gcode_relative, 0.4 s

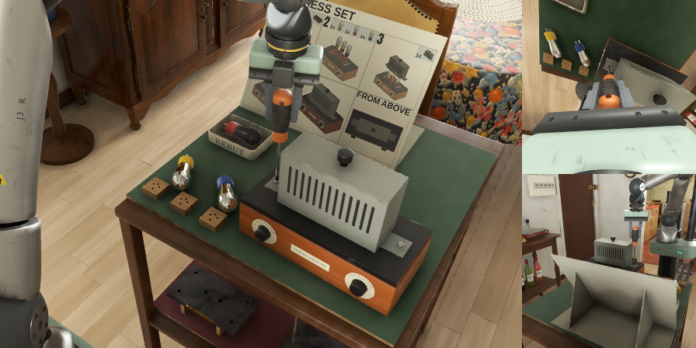R 575 -46 263, 0 0 -100, 41 -91 0, 31. Camera -85 -407 794, 64 38 -67, 54 -84 3

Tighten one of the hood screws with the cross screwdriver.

G91 G1 X0.2 Y-0.2 Z10.8 A0.1 B0.0 C21.4 S21.8
